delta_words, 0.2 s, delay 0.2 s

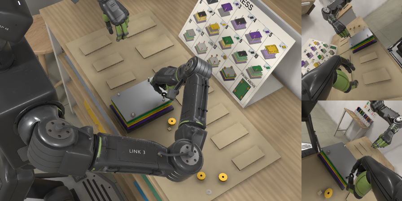R 38 1092 803, -2 100 0, -79 -1 62, 5, tips 18 32 106, 18 60 108, 7 43 70, -10 41 63, -21 40 57. L -135 1063 1060, 1 100 0, -72 1 70, 30, tips 15 -25 125, 24 -69 126, 6 -70 126, -10 -40 66, -21 -39 60. Base. Camera 1191, 0 81 58, 100 0 0

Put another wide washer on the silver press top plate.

R down 2 near 2 tipright 1 close 4t500503499i501496498m500500500r500500499l500500499 L right 0 close 1t500499499i500500500m500500500l500500500 B500500500
